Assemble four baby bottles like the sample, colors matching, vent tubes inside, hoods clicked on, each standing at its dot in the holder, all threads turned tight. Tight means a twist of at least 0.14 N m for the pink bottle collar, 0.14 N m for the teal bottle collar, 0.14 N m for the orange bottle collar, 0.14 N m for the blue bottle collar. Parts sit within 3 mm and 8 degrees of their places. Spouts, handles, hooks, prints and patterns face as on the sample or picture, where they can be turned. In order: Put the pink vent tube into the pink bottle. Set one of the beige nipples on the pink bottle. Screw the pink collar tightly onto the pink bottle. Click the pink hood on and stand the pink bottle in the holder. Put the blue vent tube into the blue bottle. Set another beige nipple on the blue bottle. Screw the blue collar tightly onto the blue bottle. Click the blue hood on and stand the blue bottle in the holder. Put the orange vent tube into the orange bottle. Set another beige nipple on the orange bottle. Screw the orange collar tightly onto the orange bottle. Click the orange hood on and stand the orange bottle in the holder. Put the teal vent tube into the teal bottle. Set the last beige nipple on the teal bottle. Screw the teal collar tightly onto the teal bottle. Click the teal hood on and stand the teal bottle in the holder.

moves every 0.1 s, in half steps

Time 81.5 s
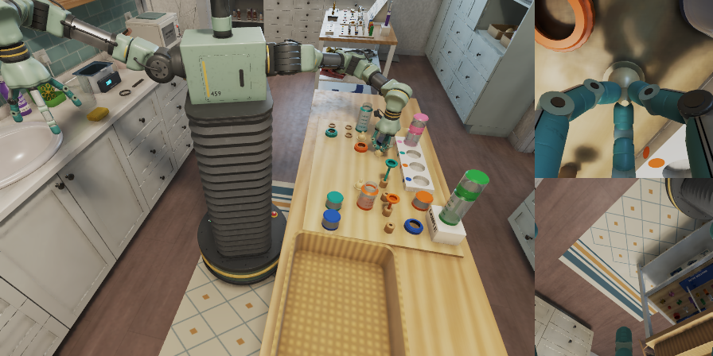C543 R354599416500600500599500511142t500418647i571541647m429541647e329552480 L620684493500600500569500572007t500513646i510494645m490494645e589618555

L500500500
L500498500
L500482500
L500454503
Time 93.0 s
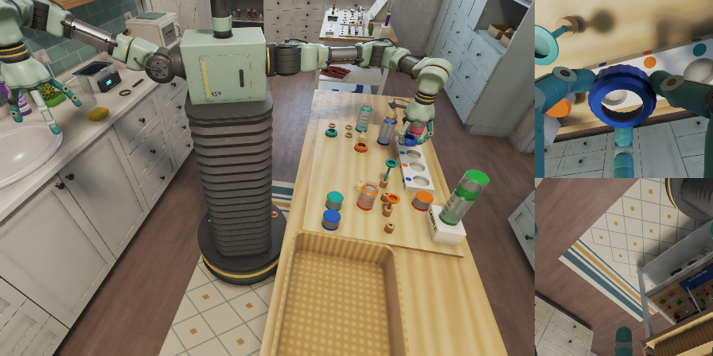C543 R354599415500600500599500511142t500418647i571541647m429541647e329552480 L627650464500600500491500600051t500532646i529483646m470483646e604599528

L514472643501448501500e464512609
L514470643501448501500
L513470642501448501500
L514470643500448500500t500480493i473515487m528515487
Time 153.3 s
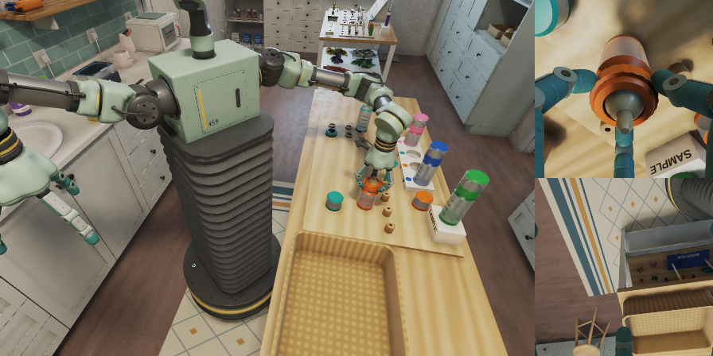C543 R407599326500600500579500561142t500418647i571541647m429541647e352552368 L586666420500600500540500592051t500533646i529483646m470483646e588616490

hold
hold
L500506503501548501500i477515490m525516488
L500508503501594501500
L500508503500632500500
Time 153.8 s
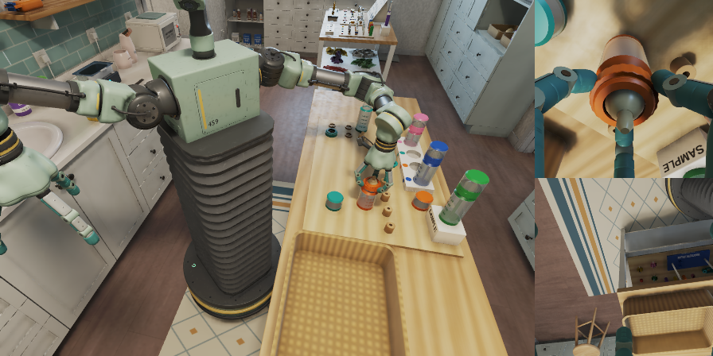C543 R407599326500600500579500561142t500418647i571541647m429541647e352552368 L586666420500600500557500582051t500533646i529484646m470484646e589615490

L500508503500646500500
L500508503500650500500
L500508503500650500500
L500508503500650500500
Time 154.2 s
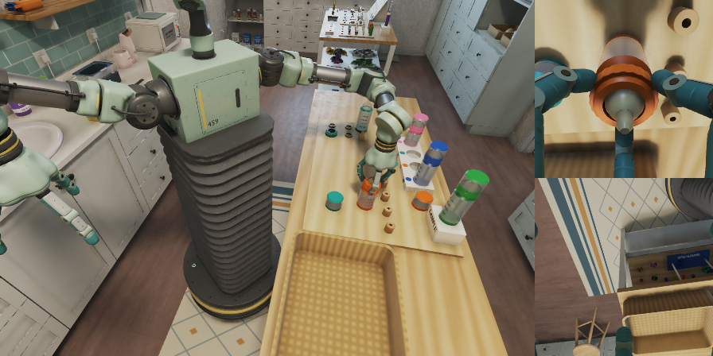C543 R407599326500600500579500561142t500418647i571541647m429541647e352552368 L586667420500600500599500514051t500533646i529484646m471483646e590610490

L500508503500650500500
L500508503500652500500
L500508503500650500500
L500508503500650500500
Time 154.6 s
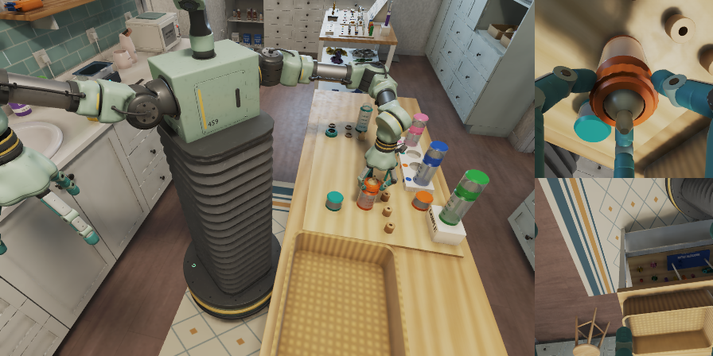C543 R407599326500600500579500561142t500418647i571541647m429541647e352552368 L586667420500600500577500436051t500533646i529484646m471483646e590606491

L500508503501650499500
L500508503501652499500
L499508501500652500500
L499508501500652500500
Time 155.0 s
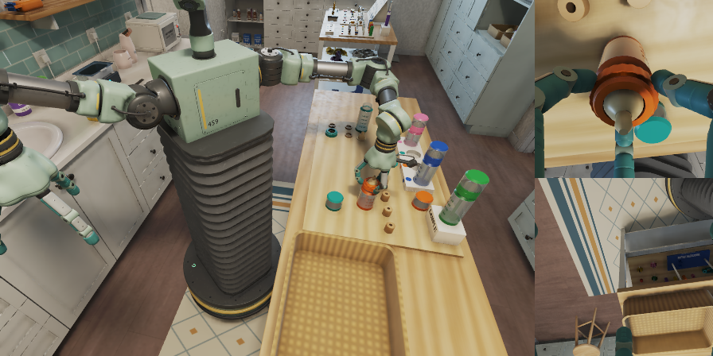C543 R407599326500600500579500561142t500418647i571541647m429541647e352552368 L586667420500600500503500400051t500533646i529484646m471483646e591602490

L499508501500650500500
L500508503500650500500
L499508501500650500500
L499508501500650500500
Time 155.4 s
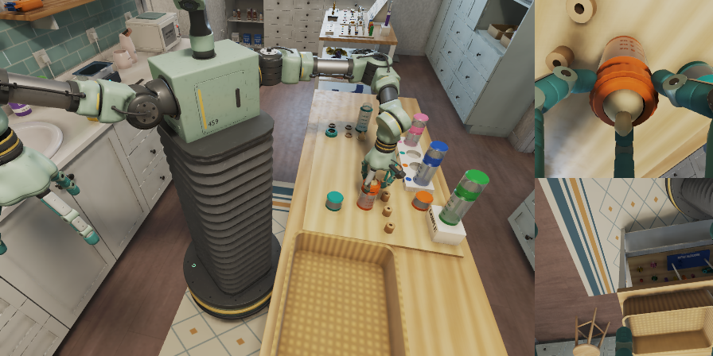C543 R407599326500600500579500561142t500418647i571541647m429541647e352552368 L586667420500600500428500431051t500533646i529484646m470483646e591598490

L499508501500652500500
L500508503500652500500
L499508504500652500500
L497508503499650499500
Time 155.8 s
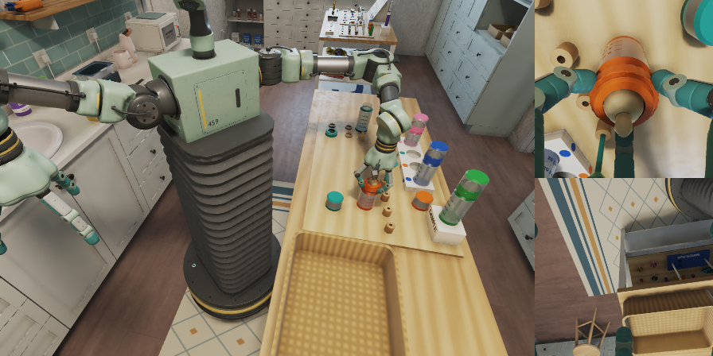C543 R407599326500600500579500561142t500418647i571541647m429541647e352552368 L586667420500600500400500508051t500533646i529484646m470484646e591595489

L497508503499642499500
L497508503500604500500
hold
hold
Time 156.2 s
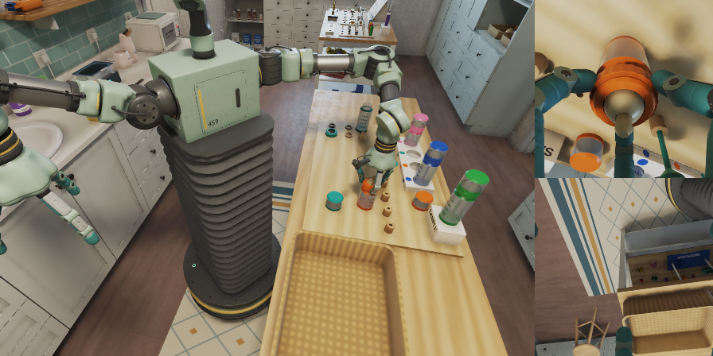C543 R407599326500600500579500561142t500418647i571541647m429541647e352552368 L586667420500600500423500564051t500533646i529484646m470483646e591593488

L500506503500508500500
hold
hold
hold
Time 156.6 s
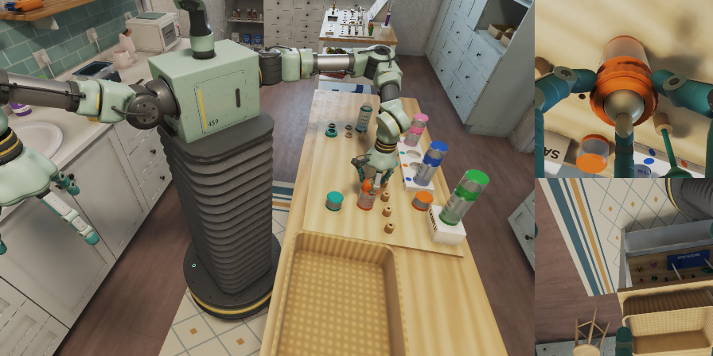C543 R407599326500600500579500561142t500418647i571541647m429541647e352552368 L586667420500600500427500569053t500535646i530483646m469483646e591593488

Lt500489497i488508496m513509495
L497504503t500499500i499500500m501500500
L497502503t500501500i501499500m499499500
Lt500503500i502499500m498499500
L500502503500498500500t500504500i503499500m498499500
L500500503500492500500t500508500i508496500m493496500
L500498503500470500500t500508500
L499498501500442500500i506496501
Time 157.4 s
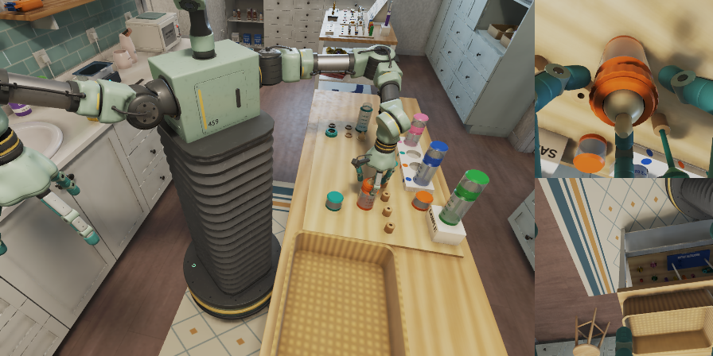C543 R407599326500600500579500561142t500418647i571541647m429541647e352552368 L586667420500600500424500565067t500542646i536480646m464480646e591593489

L499500501500406500500
L499502501500376500500t500501501m499499501
L500502503500358500500
L500502503500350500500
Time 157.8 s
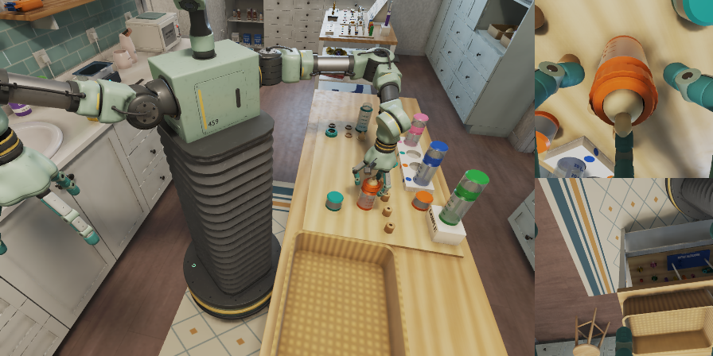C543 R407599326500600500579500561142t500418647i571541647m429541647e352552368 L586667420500600500402500520073t500545646i539478647m461478646e591595489

L500502503500348500500
L499502501500346500500
L500502503500346500500
L500502503500346500500
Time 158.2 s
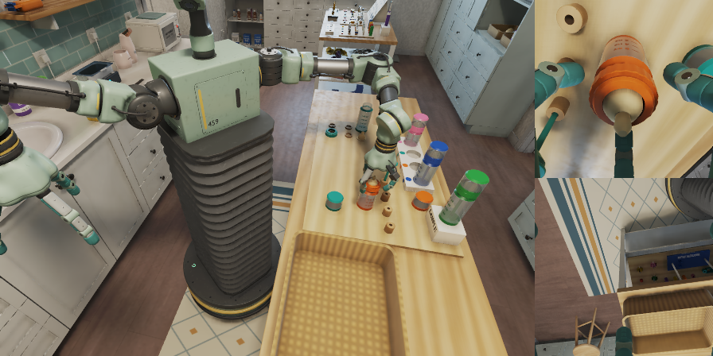C543 R407599326500600500579500561142t500418647i571541647m429541647e352552368 L586667420500600500428500431074t500545647i539478647m461478647e591599489

L500500503500346500500
L499500501499346499500
L499502501499346499500e499518501
L499502501500346500500
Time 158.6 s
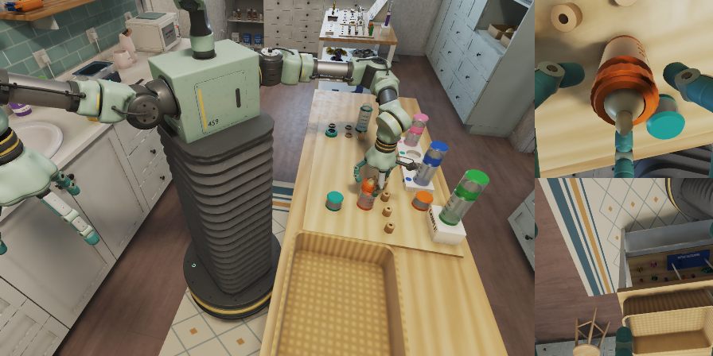C543 R407599326500600500579500561142t500418647i571541647m429541647e352552368 L586667420500600500496500400074t500545647i539478647m461478647e590603490

L500502503500346500500
L500502503500346500500
L499502501500346500500
L499500501500346500500
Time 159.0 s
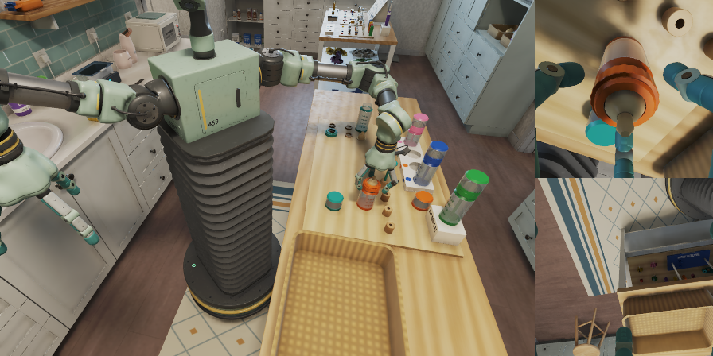C543 R407599326500600500579500561142t500418647i571541647m429541647e352552368 L586667420500600500574500432074t500545647i539478647m461478647e590606491

L497500503500346500500
L499502501500346500500
L499502501500346500500
L499502501500346500500
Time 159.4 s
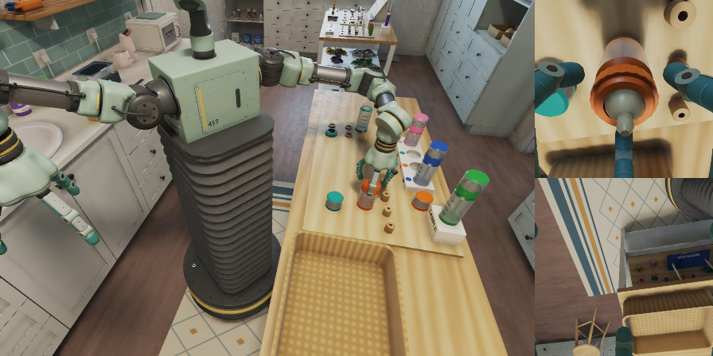C543 R407599326500600500579500561142t500418647i571541647m429541647e352552368 L586667420500600500597500524074t500545647i539478647m461478647e589611490

L499502501500346500500
L499502501500346500500
L499502501500346500500
L499502501500354500500
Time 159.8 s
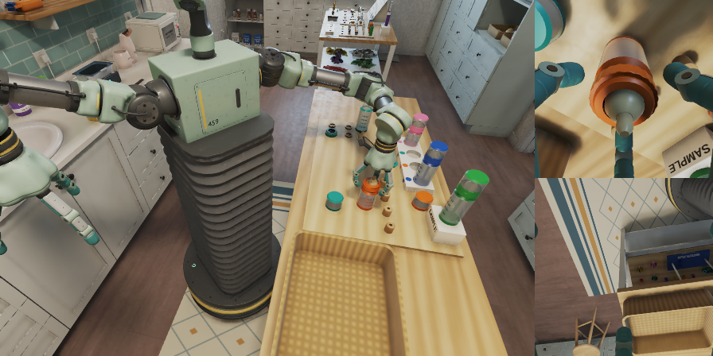C543 R407599326500600500579500561142t500418647i571541647m429541647e352552368 L586667420500600500554500584074t500545647i539478647m461478647e588616490

L499502501500394500500
hold
hold
L500500503
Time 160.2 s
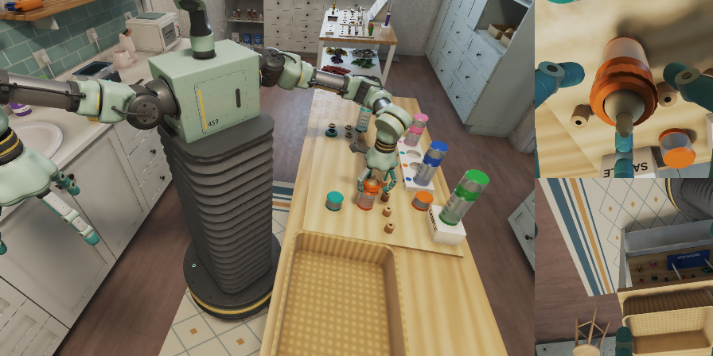C543 R407599326500600500579500561142t500418647i571541647m429541647e352552368 L586667420500600500500500600074t500545647i539478647m461478647e588619490

hold
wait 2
L499502501t500495500i496502500m504502500
Lt500488500i489506500m511506500
Lt500487500
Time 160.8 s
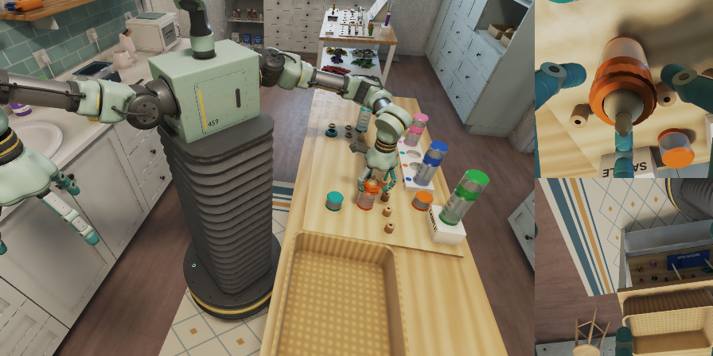C543 R407599326500600500579500561142t500418647i571541647m429541647e352552368 L586667420500600500500500600066t500541647i536479647m464479647e588619490

Lt500487500i489506500m511506500
Lt500497499i496502499m504502499
Lt500489496i487508495m514508495
Lt500482492i477514489m524515488
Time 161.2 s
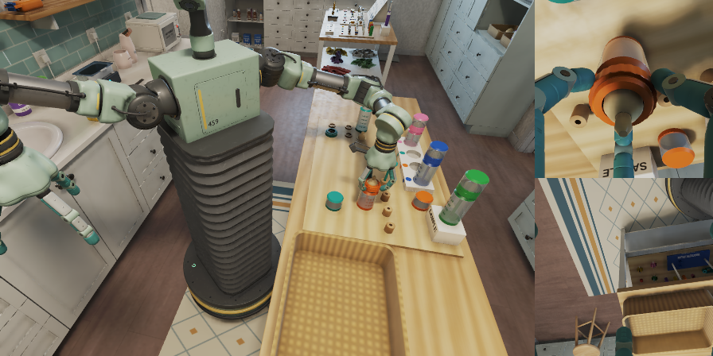C543 R407599326500600500579500561142t500418647i571541647m429541647e352552368 L586667420500600500500500600054t500534647i530482647m469482648e588619490

Lt500478491i473516487m528517486
L499502501500502500500
L499506501500522500500m526516487
L500512503500548500500
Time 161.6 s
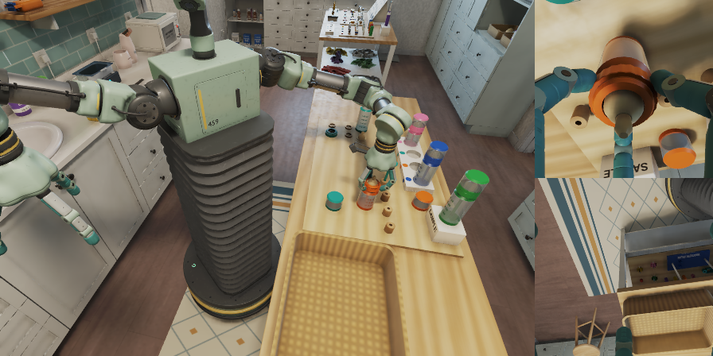C543 R407599326500600500579500561142t500418647i571541647m429541647e352552368 L586667420500600500502500600051t500533646i529483646m471483646e588619490

L500512503500586500500
L500510503500618500500
L500510503500640500500
L500510503500648500500
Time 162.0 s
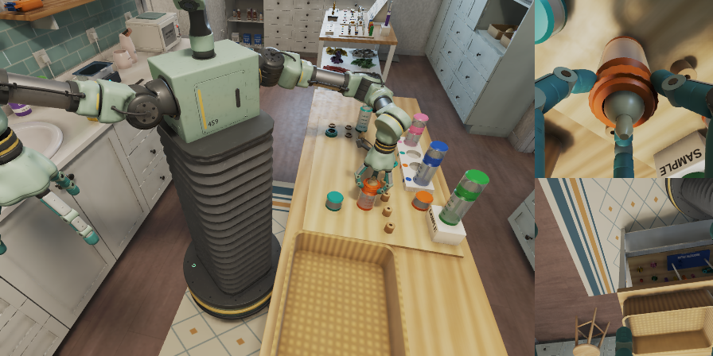C543 R407599326500600500579500561142t500418647i571541647m429541647e352552368 L586668420500600500556500583051t500533646i529483646m471483646e589615490

L499510504500650500500
L499510504500652500500
L499510504500652500500
L500510503500654500500
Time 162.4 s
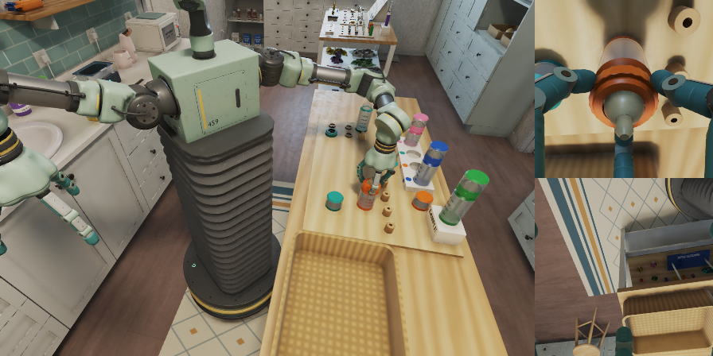C543 R407599326500600500579500561142t500418647i571541647m429541647e352552368 L586668420500600500599500513051t500533646i529483646m470483646e589610490

L500510503500652500500
L500510503500652500500
L499510504500652500500
L499510504501652499500
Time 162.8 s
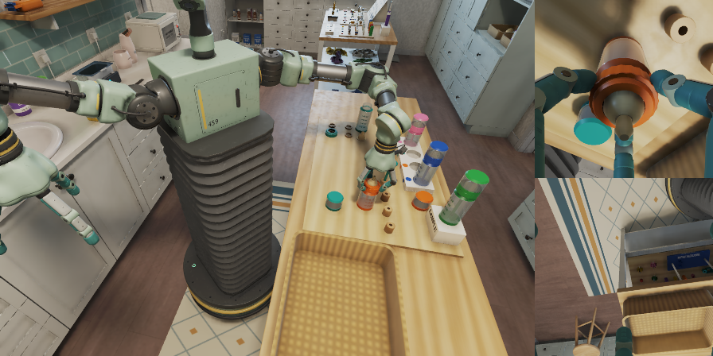C543 R407599326500600500579500561142t500418647i571541647m429541647e352552368 L586668420500600499582500443051t500533646i529483646m471483646e590606490

L499510504501652499500
L499510504501652499500
L499510504500654500500
L500510503500654500500
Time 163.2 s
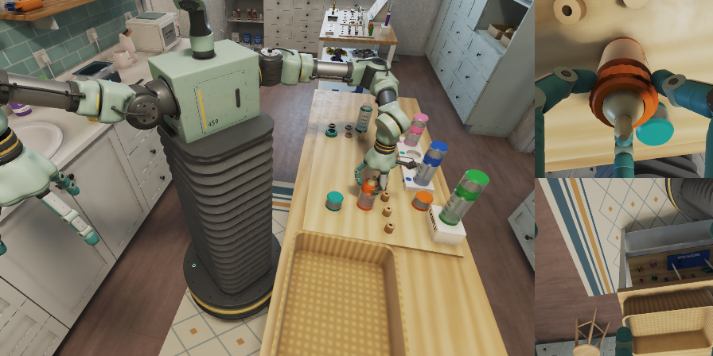C543 R407599326500600500579500561142t500418647i571541647m429541647e352552368 L586668420500600500500500400051t500533646i529483646m471483646e590602490

L499510504501654501500
L499510504500652500500
L499510504500652500500
L499510504500652500500
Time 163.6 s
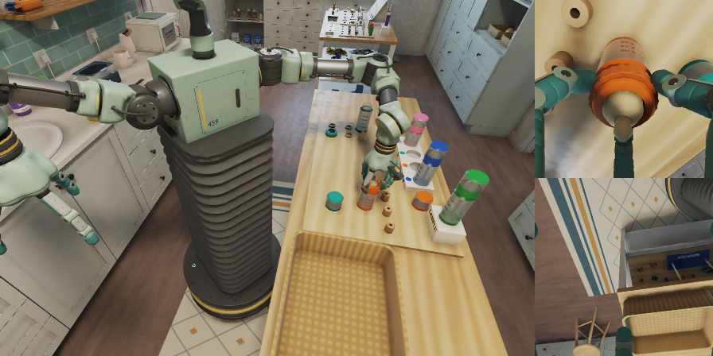C543 R407599326500600500579500561142t500418647i571541647m429541647e352552368 L586668420500600499424500435051t500533646i529483646m471483646e591599490

L499510504501652499500
L500510503501652499500
L499510504500652500500
L500510506500652500500
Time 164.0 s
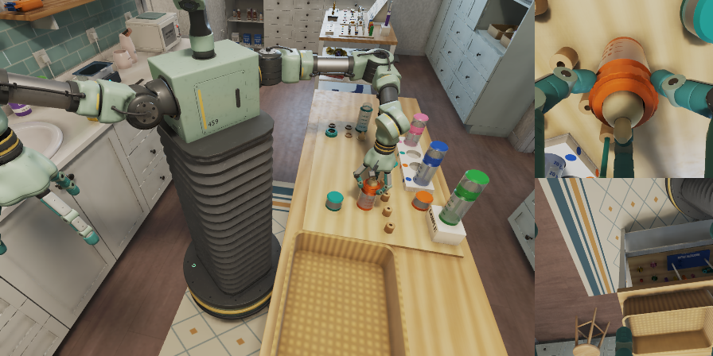C543 R407599326500600500579500561142t500418647i571541647m429541647e352552368 L586668420500600500401500514051t500533646i529483646m471483646e591596489

L500510506500652500500
L500510503500646500500
L500510503500606500500
L500510503500560500500i475515488m526517488
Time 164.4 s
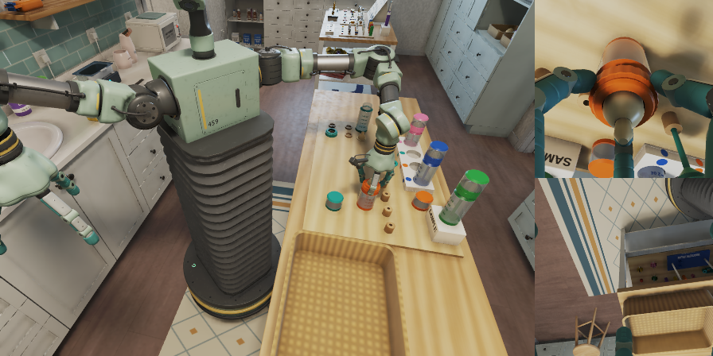C543 R407599326500600500579500561142t500418647i571541647m429541647e352552368 L586668420500600500441500581051t500533646i529483646m471483646e591593488

hold
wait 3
L499508504t500489497i487508496m514509496
L499504504t500499500i499500500m501500500
Lt500501500i501499500m499499500
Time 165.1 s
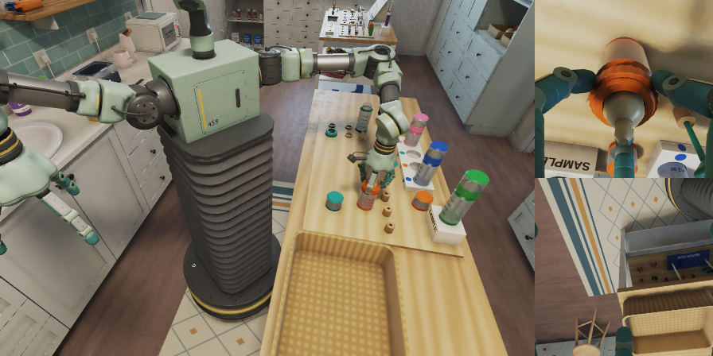C543 R407599326500600500579500561142t500418647i571541647m429541647e352552368 L586668420500600500449500586051t500533646i529483646m470483646e591592488

L500502503t500503500i502499500m498499500
L500502503500498500500t500504500i503499500m497499500
L500500503500492500500t500508500i507496500m494497500
L500500503500470500500t500508500i508496500m493496500
L499500501500444500500
